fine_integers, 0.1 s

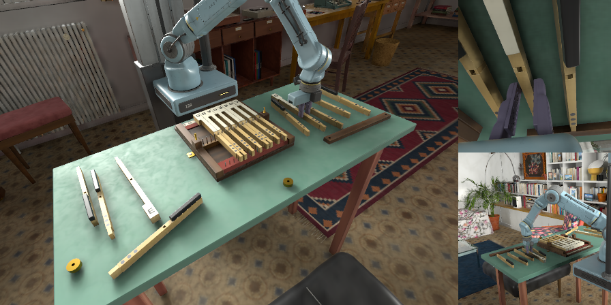R 567 259 23, -1 0 -100, 8 100 0, 19. Base. Camera 1089 -361 479, -68 37 -63, 53 85 -8
56744,25856,2299,-1329,-31321,59,1868,0,0,0

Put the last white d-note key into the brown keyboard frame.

56731,25838,2326,-1466,-31315,58,0,1,-10,1
